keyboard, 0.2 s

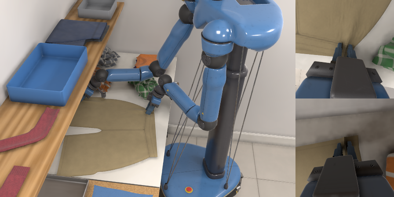R -382 1303 1654, -65 76 0, 0 0 100, 20. L 27 1304 1559, -38 93 0, 2 0 100, 21. Base. Camera 2083, 1 62 79, 100 -2 0

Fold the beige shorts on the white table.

L> x1
